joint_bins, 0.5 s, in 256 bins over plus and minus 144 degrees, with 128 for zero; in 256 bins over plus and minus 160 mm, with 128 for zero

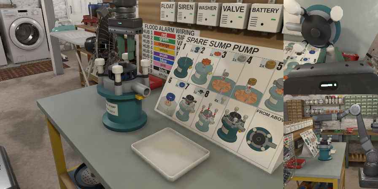R joints 1 28 65 0 87 166, 575 -79 212, 0 0 -100, -22 98 0, 29. Torso joints 382. Base. Camera 156 -691 396, 57 72 -41, 78 -62 -1

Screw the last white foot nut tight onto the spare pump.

128 128 128 128 128 114 82 128 128 128 128
